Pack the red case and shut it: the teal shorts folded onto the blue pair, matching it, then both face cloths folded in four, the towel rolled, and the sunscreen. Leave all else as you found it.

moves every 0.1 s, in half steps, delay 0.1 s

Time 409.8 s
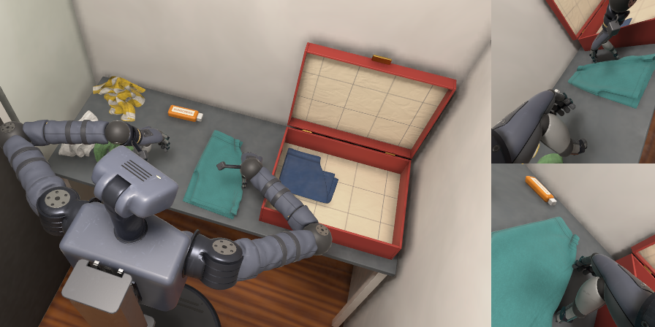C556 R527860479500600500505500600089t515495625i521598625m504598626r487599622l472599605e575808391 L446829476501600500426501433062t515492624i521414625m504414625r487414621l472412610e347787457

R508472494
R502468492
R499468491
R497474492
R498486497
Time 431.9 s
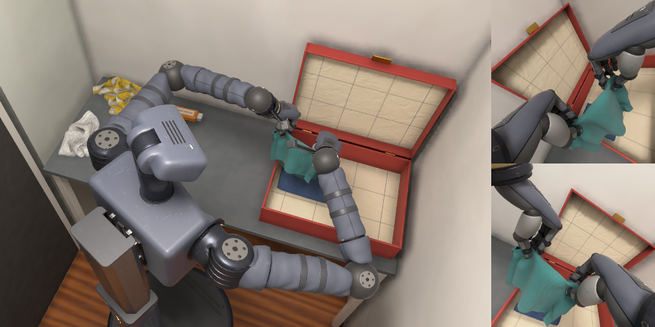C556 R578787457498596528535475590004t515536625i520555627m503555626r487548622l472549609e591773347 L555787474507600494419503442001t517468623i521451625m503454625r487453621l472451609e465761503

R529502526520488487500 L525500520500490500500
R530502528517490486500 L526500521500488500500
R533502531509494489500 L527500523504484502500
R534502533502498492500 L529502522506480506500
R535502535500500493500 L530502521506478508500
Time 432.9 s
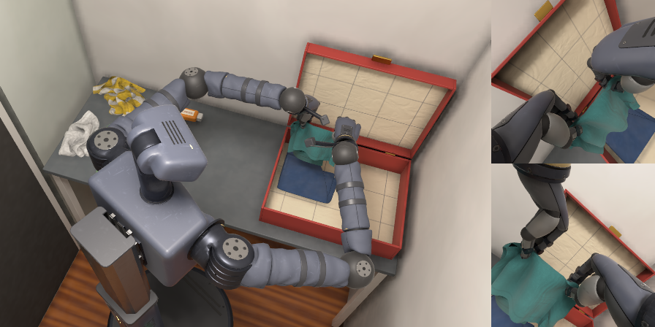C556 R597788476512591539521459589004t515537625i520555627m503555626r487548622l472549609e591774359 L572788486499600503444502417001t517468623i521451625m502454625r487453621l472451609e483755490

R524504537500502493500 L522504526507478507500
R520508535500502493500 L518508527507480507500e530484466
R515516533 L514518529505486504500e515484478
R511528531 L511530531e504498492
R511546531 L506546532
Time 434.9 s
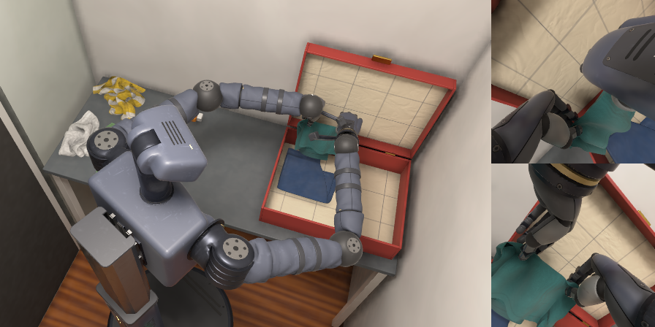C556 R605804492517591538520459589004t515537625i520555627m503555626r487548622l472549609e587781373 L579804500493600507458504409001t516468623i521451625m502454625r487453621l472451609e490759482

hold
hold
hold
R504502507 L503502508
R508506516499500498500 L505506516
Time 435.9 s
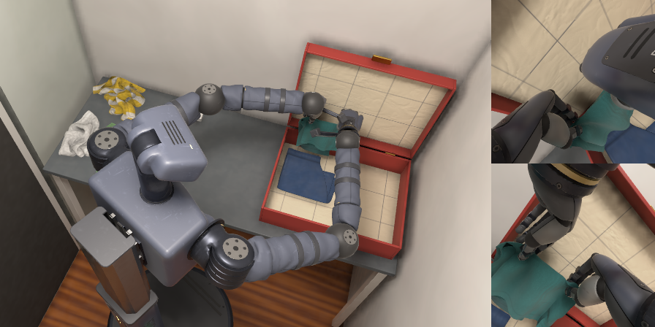C556 R608808498517591537519460590004t515537625i520555627m503555626r487548622l472549609e585782380 L581808507493600507458504409001t516468623i521451625m502453625r487453621l472451609e492761480

R502526503 L501526504
R503530501 L499528503
R502532499e497508499 L498532501
R501530497 L498532497
R498528494 L497530495498500501500
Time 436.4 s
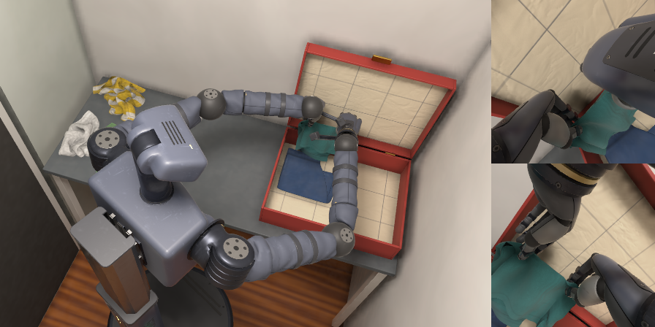C556 R608816499517591537519460590004t515537625i520555627m503555626r487548622l472549609e584784380 L581816508493600507458504409001t516468623i521451625m502453625r487453621l472451609e493765479

R496528486 L494528487
R495526482 L493528483
R496524479 L492526481
R496524479 L492524481
R494524480 L491524479
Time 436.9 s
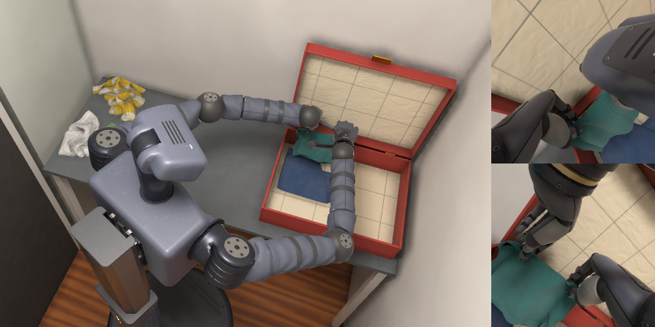C556 R607823495517591537519460589004t515537625i520555627m503555626r487548622l472549609e584789376 L580823504493600506458503409001t516468623i521451625m502454625r487453621l472451609e492770480

R493524478 L491524479e498504504
R495522477 L491524479e493504504
R495522477 L491522479
R495520477 L490522478
R493520476 L490522478
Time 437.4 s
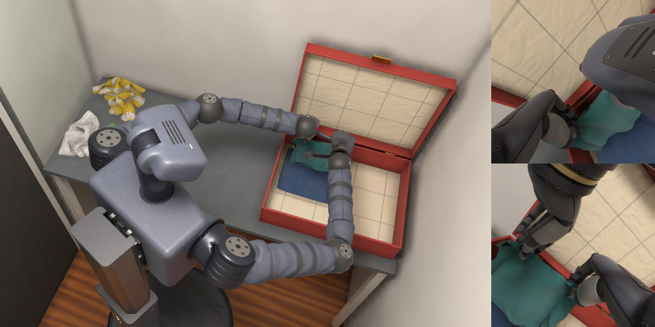C556 R605829490518591537519460589004t515537625i520555627m503555626r487548622l472549609e583792370 L578829498493600507458503409001t516468623i521451625m502454625r487453621l472451609e491772481

R493520476 L493522478
R493522476m502488494 L493522478
R495522477 L492522477
R493522478 L490522478
R495520477 L490520478
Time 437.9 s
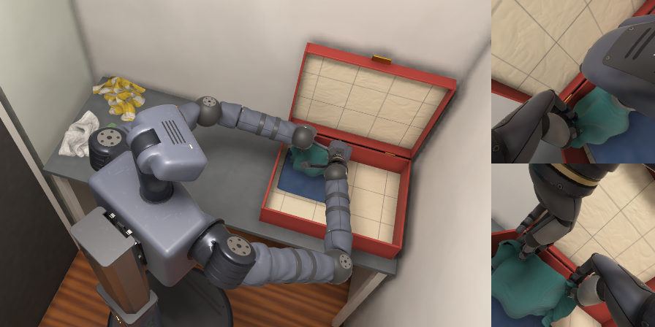C556 R603835484518591537519460589004t515537625i520555627m504555626r487548622l472549609e583796364 L577835492493600506458503409001t516468623i521451625m502454625r487453621l472451609e490775480

R493520476 L491520479
R493520476 L492522477
R492520477 L492520477
R495516482 L492516481e496518498
R496510486 L494512487e495524496
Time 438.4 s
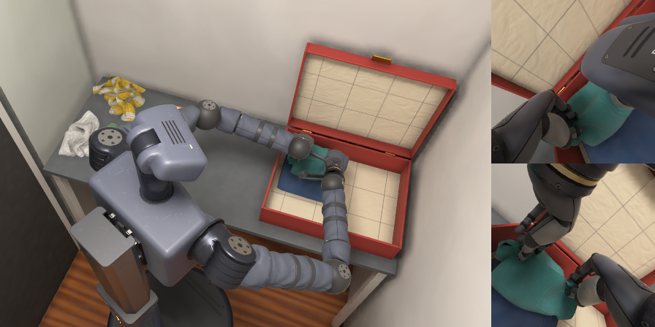C556 R601841477518591537519460589004t515537625i520555627m504555626r487548622l472549609e582799358 L575840486493600507458503409001t516468623i521451625m502454625r487453621l472451609e489779480

hold
R501502497
hold
hold
R498494494 L497496495
R496490486 L493490490
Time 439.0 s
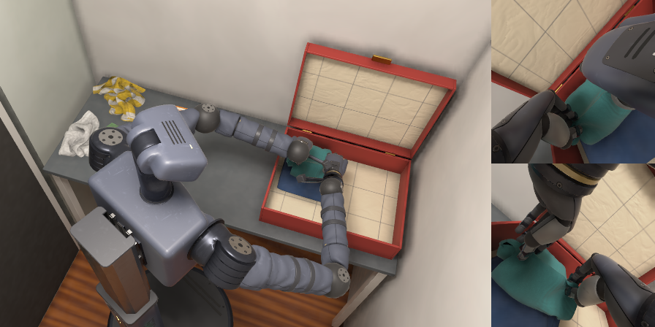C556 R601841476518591537519460589004t515537625i520555627m504555626r487548622l472549609e582799357 L574842485493600506458503409001t516468623i521451625m502454625r487453621l472451609e489781479

R493486478 L491486482
R491486475 L489486476503500501500
R491490472 L490490473
R493496471 L490496473
R493502471 L490502473
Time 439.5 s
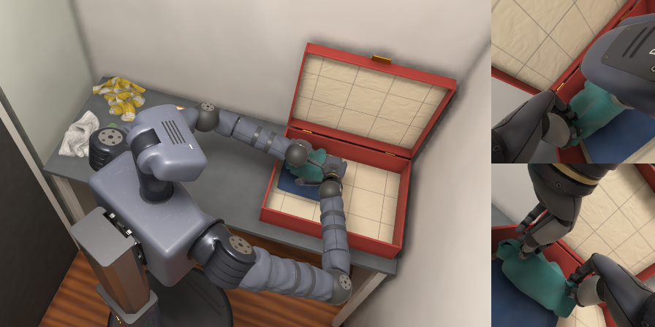C556 R598839470518591537519460589004t515537625i520555627m504555626r487548622l472549609e582799350 L572839479493599508458504409001t516468623i521451625m502453625r487453621l472451609e489781480

R491506472 L490506473
R492506474e500498474 L492510477
R495506482e500496481 L493508483
R498504489e501498490 L496504491
Re499500496 L498502497
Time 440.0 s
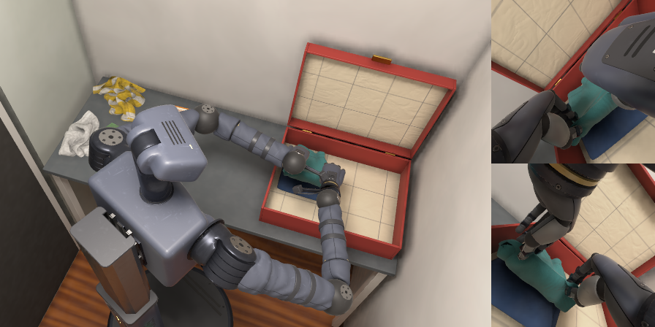C556 R597840464518591537519460589004t515537625i520555627m504555626r487548622l472549609e582799345 L570840473493599508458504409001t516468623i521451625m502454625r487453621l472451609e489782479

hold
hold
hold
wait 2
R498502497 L498504497
R496508491 L494508492
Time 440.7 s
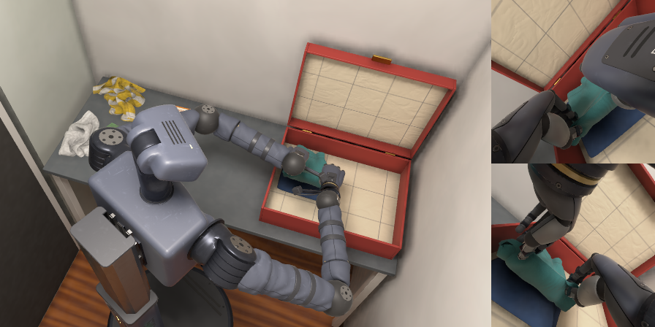C556 R596841464518591537519460590004t515537625i520555627m504555626r487548622l472549609e582799345 L570841473493599508458504409001t516468623i521451625m502453625r487453621l472451609e489783479

R493514486 L492514488
R492516484 L492518484498500501500
R492520484 L492522484
R495522484 L495522484
R496524486 L496524486
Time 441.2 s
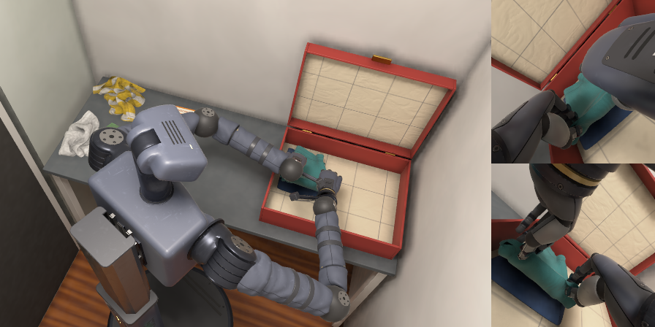C556 R594845460518591537519460590004t515537625i520555627m504555626r487548622l472549609e580801342 L568845469493599507458503409001t516468623i521451625m502453625r487453621l472451609e488785478

R497524488 L496526486
R497524488501502502500 L495526489
R496526491 L496526491e493526490
R497526492 L496526491
R497526492 L497526492
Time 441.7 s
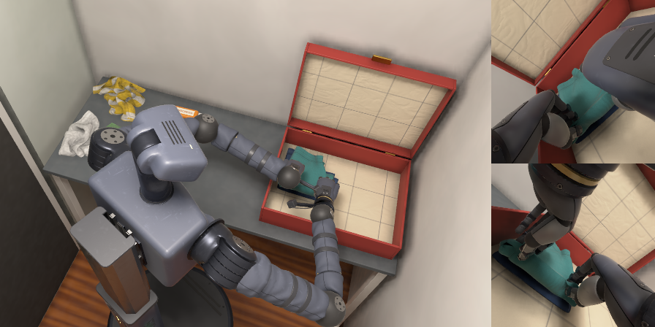C556 R594853457517591537520460589004t515537625i520555627m504555626r487548622l472549609e577805339 L567852466493599507458503409001t516468623i521451625m502453625r487453621l472451609e488791475

R498520494 L497522495
R499516498 L498518497
R500510500
hold
R503508501
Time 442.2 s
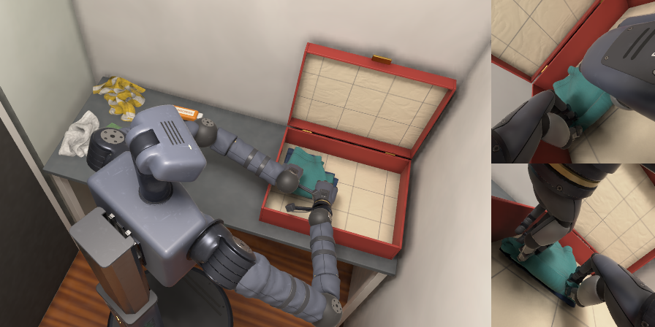C556 R593855457517591538520459589004t515537625i520555627m504555626r487548622l472549609e576806338 L567855465493599507458503409001t516468623i521451625m502453625r487453621l472451609e488793474

hold
Rt504534484m500489494 Lt502471489
R504502502t502523490i500486494m500495496r500506501l499506501 L501504502t501479493i499509496m502501498r500494501l499494501
R504498507499498498500t500501498i501505499m500508498r500513501l498514501 L502500506t499497499i500489501m501486500r499486501l498485501
R504494507t500485500i500515499m500517500r500522501l500521501 L502496506t499510501i500480501m500480501r499478501l500479500
R503490508t499482500i499516499m500515499r500516500l501518499 L502494506499500498500t499513501i500480500m501478501r500484500
R501492504t500482500i499514498m500510500r501508499l502511499 Lt499514501i500483499m501486500r501492499l501492499
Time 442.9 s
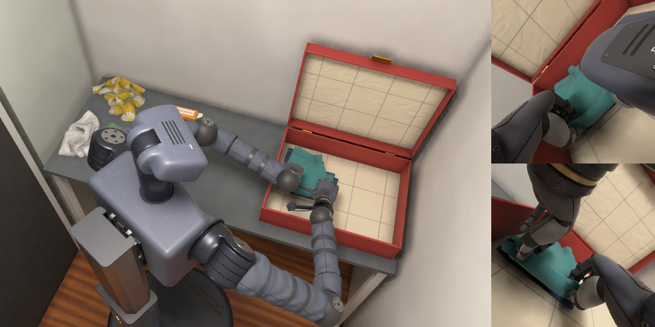C556 R594854457518591538519459589021t515531624i521565626m504567626r487565623l471566611e577805339 L567855466493600507458503409019t516471624i521438626m503437626r486436622l471434610e488793474

Rt500493500i500505499m500503500r501506499l501506499 Lt499506500i500492499r501494499l501494499
Rt500499500 Lt500501500i500498500
Rt500502500 Lr500496500
hold
Lt500499500
hold
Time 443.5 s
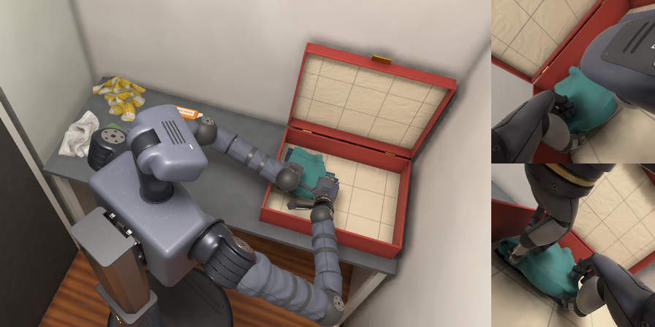C556 R594853458518591538519459589037t515521624i521573625m504573626r488573622l472575609e577805339 L567854466493600506458503409037t515479624i521428626m504427625r487427621l472425609e487792475

hold
R500484500498500501500 L500482500
R499466498 L499464498
R498448494 L498444497
R498438487498500501500 L496432491501500502500
R501432483494496502500e530440487 L491430487501508502500e502464521
